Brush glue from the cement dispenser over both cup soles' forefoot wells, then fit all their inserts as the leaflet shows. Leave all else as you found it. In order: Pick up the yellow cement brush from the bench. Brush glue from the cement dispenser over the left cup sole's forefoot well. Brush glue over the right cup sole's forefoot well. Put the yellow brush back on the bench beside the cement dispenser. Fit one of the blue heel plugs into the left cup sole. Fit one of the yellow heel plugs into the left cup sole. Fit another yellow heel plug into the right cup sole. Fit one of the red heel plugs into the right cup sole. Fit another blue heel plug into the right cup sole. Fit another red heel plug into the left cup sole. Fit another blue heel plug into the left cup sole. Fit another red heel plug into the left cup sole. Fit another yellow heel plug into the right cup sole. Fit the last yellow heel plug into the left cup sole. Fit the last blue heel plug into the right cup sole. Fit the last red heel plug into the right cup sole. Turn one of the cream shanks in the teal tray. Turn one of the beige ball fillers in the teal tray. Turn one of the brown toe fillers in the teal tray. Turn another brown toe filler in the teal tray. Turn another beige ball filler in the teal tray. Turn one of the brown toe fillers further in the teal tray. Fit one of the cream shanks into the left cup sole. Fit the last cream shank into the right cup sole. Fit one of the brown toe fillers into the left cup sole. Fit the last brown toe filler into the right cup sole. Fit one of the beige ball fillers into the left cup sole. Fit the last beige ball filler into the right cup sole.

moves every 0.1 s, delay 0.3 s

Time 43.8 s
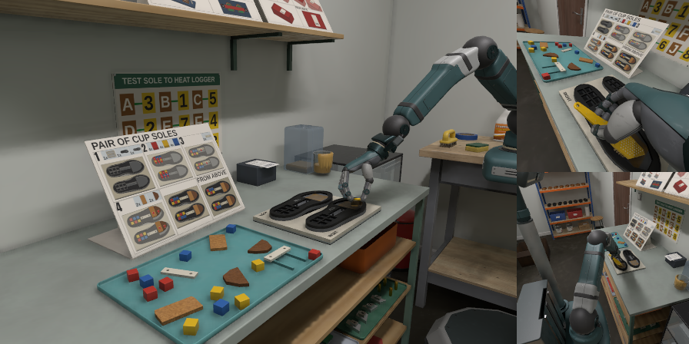C514 R570585508496590456402505518016t515532624i524562625m506563624e667486556

R499487499
R501482505499501500500
R500479507
R493475512500502500500
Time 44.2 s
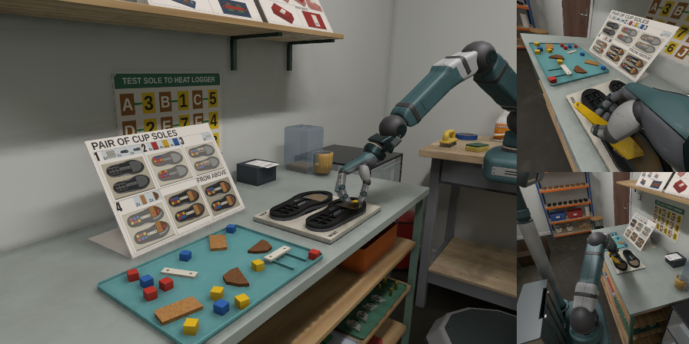C514 R566584503497590456401505516016t515532624i524562625m506563624e665489553

R486472518500504500500
R481468524500505500500
R479468526500505500500
R483473521500504500500
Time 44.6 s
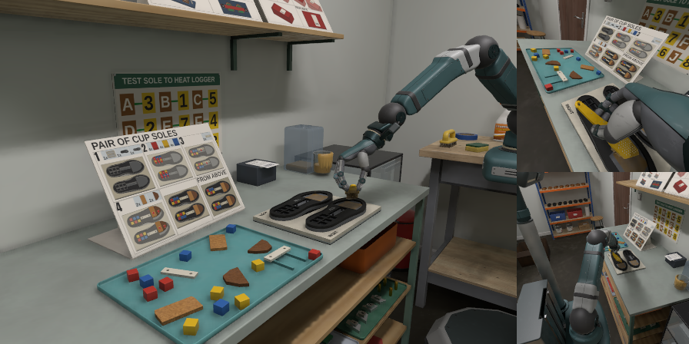C514 R565574507496590456402505518016t515532624i524562625m506563625e668485555

R489482515
R494491508500501500500
hold
R500500502500500500500
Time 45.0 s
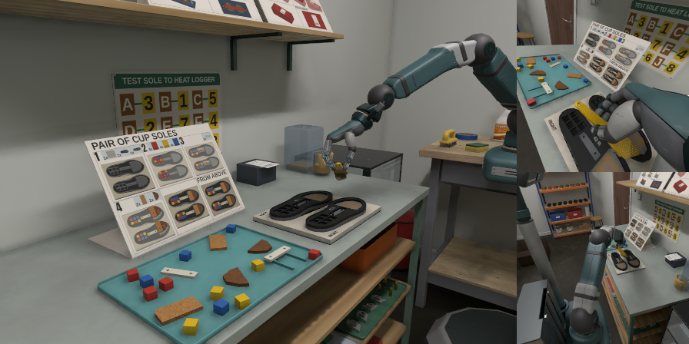C514 R557563516494590456403505525016t515532624i524562625m506563625e668484560

hold
hold
R500500500
hold
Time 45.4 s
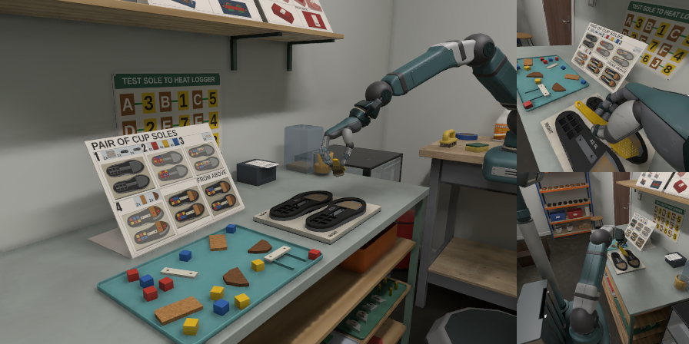C514 R556561517493590456403505525016t515532624i524562625m506563625e668483560

hold
hold
R499503509502499500500
R498506520504499500500
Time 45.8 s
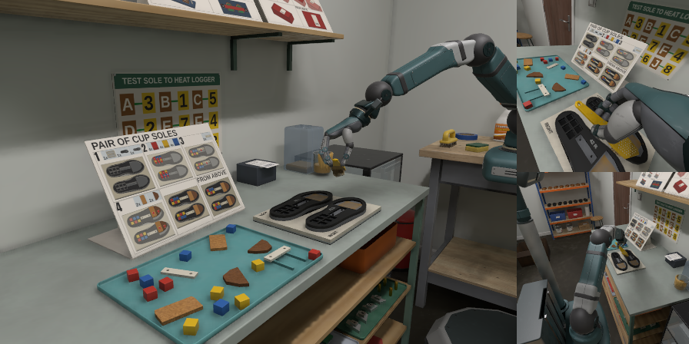C514 R556561517493590456403505525016t515532624i524562625m506563625e668483560

R496511536507498500500
R494515549510496501500
R492519558512496500500
R492520561512496499500t501518494i499493498m500490495
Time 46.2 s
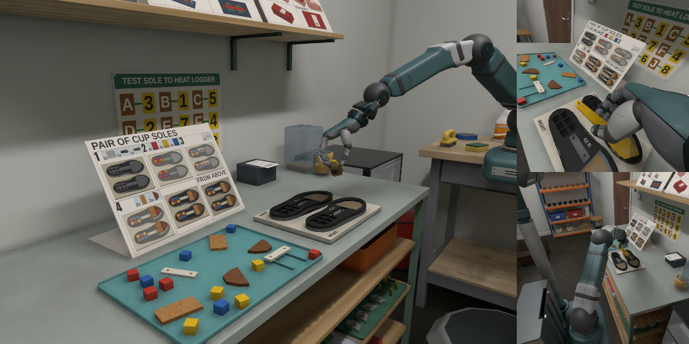C514 R555563523494591460403504524016t515532624i524562625m506563625e667484562

R492520562512496499500t501520493i498492498m500488495
R492520562512495499500t502523492i498490497m500487494
R492520562512495499500
R492520563511495498500
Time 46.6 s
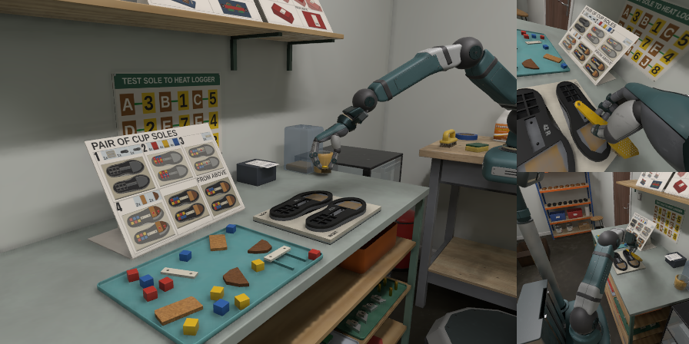C514 R552571547496597475402501518016t515532624i524562625m506563624e664485569

R492520563511495497500
R492520562511494497500
R493520562511494497500
R493520562510494497500
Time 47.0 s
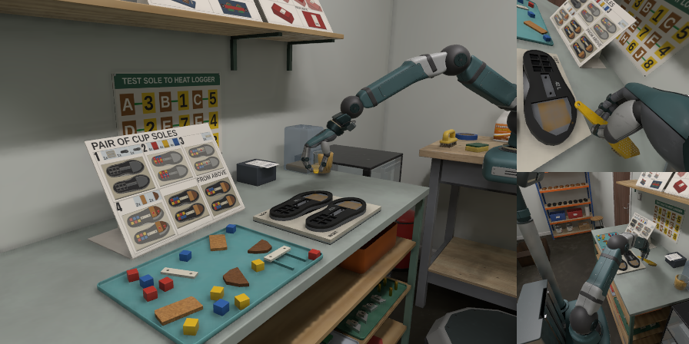C514 R549580573500600491401501511015t515532624i523562625m506563624e659490578

R493520561510494497500
R493521557509494497500
R495523542507496498500
R498525524504498499500
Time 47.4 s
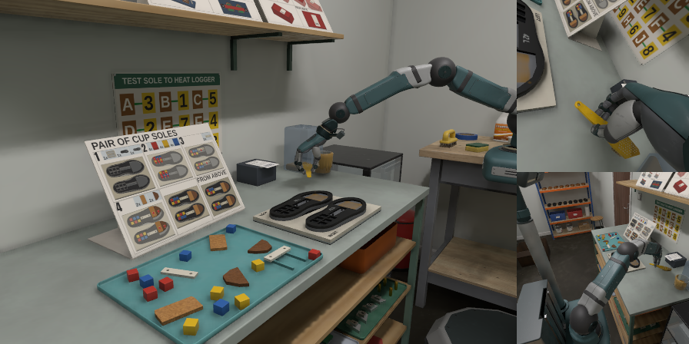C514 R546589599505600506400505503015t515532624i523562625m506563624e654500587

R499521511
R500514504t501516495i499493498m499490496
R500507501
hold
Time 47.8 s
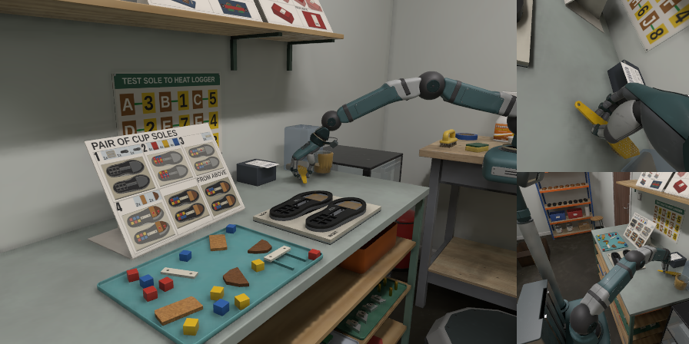C514 R544598614507599515400508498015t515532624i523562625m506563624e650511595

Rt501518494
Rt501517494i500494498
Rt501519493i500493498m500489495
Rt502522492i499491497
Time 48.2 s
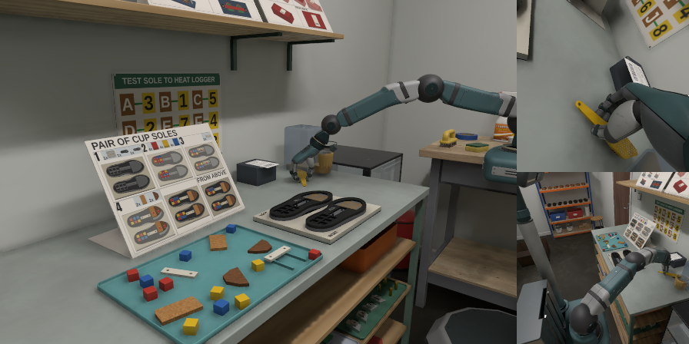C514 R544601614507599515400507498016t514531624i523562625m506562625e649514595

Rt501517494i499493498m500490496
R502501501500499499500t500506499i499498500m500497499
R503501501t500499500i500501500m499501500
R506501497500499499500t500497500i500503500m499503500
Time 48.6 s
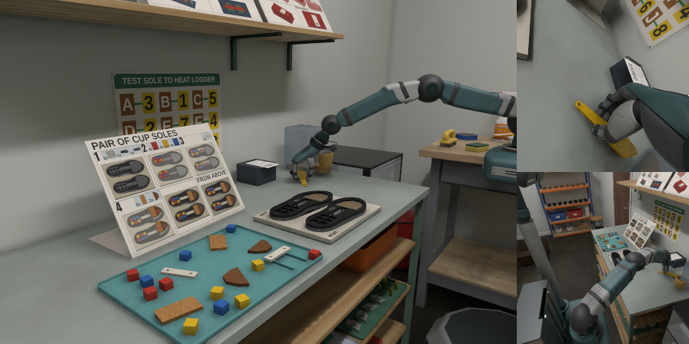C514 R544601614507599515400507498015t515532624i524562625m506562625e649513595

R511500492t500495500i500505500m499505500
R516500490500498498500t501488500i500513500m500512500
R519499491500499497500i500515500m501510500
R520499495499500496500t501493500i500514500
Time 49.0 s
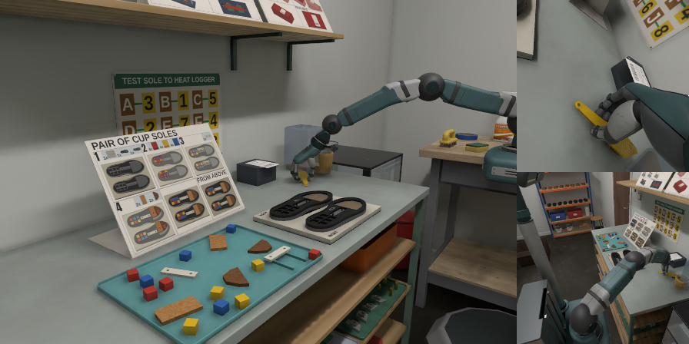C514 R545601613507599515400508497020t514529624i523563625m505565625e650512595

R522499499499500495500t500498500i501509500
R522500503499501495500
R521500506499501496500i501500500
R519501508499502496500i500497500
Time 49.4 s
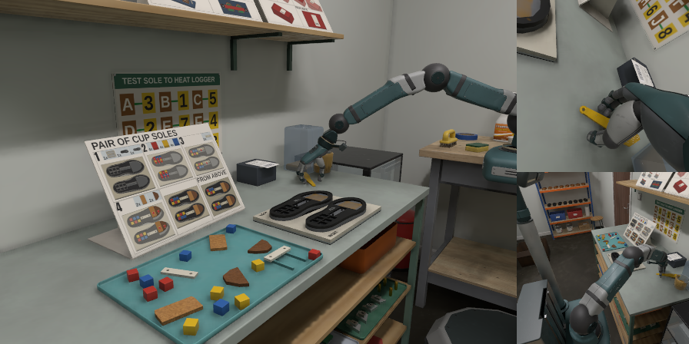C514 R553600610511598515401512496044t515518624i523580625m506575625e653504593

R516501508499502496500i500496500
R510501506i500495500
R504499503i500495501
R499491500500499499500i500495501
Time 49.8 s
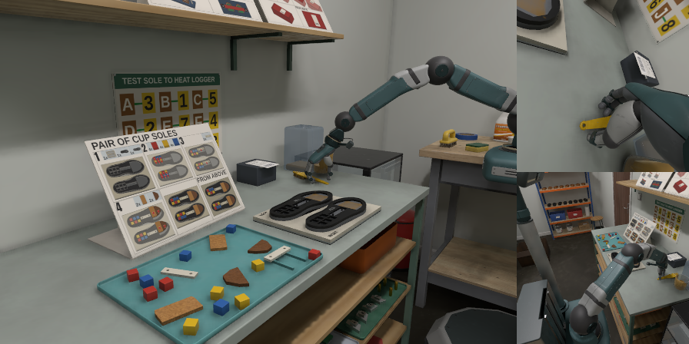C514 R562600612516598513401516498045t515518624i524582625m506576625e656498594

R496482497i500496501
R496474497500499500500i500498500
R499473499
R500481500
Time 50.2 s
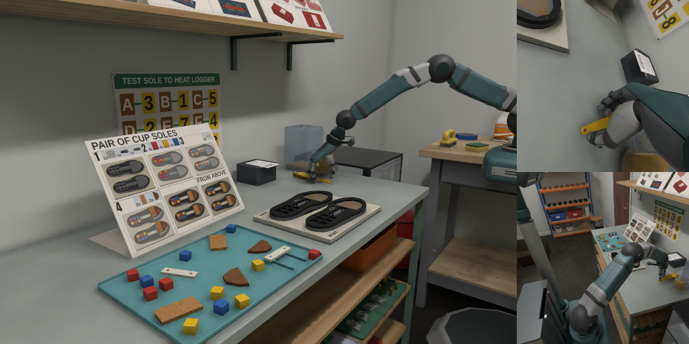C514 R563598613518597513402518498042t515518624i524576626m506576625e657497595

Ri500501500
hold
hold
hold
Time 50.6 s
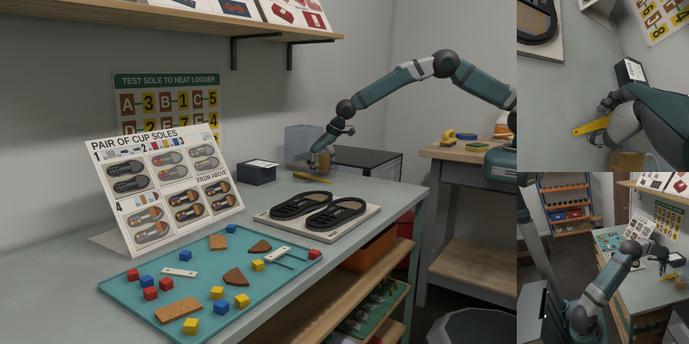C514 R563589612518597513402518497042t515518624i524574626m506576625e659493594

hold
hold
R504491504500501501500
R511482510500503501500i500499500
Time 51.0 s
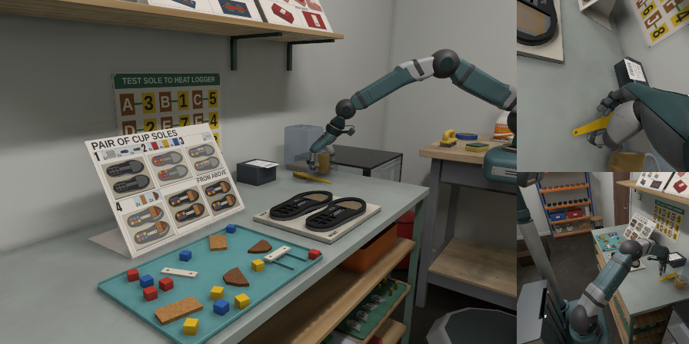C514 R563589612518597513402518497042t515518624i524575626m506576625e659493594

R525474522499507502500t500505500i500497500m500498500
R538472533499511502500t500501500i500499500m500501500
R547473540498513503500t500506500i500497500m500498500
R550475543498515503500t500499500i500499500m500500501
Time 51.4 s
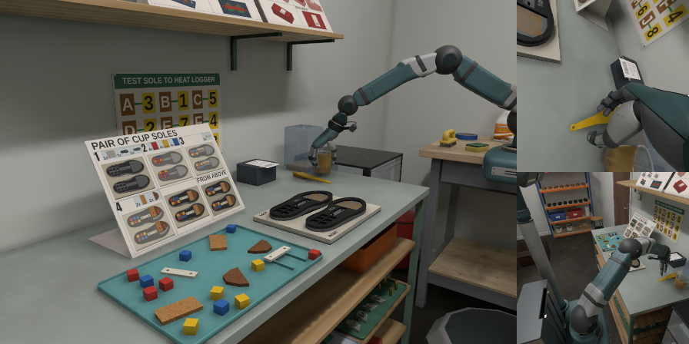C514 R566584615517598513401517500042t515518624i524575626m506576625e661490594

R551476544499516503500t500499500i499500500m500498500
R552476545499516503500t500499500i500500499m500501500
R553475546499516503500i500500499m500498500
R552475546499517503500i501500500m500500501
